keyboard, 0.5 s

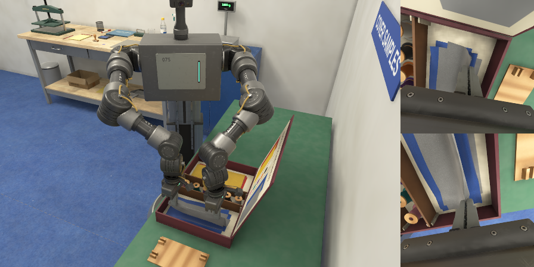R -102 877 806, 0 100 0, -39 0 -92, 2. L 69 873 732, 8 100 -3, -40 0 -92, 2. Base. Camera 1752, 0 56 83, 100 0 0

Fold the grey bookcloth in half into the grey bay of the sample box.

R> a5 f20 s13 z2 L> a6 f22 s14
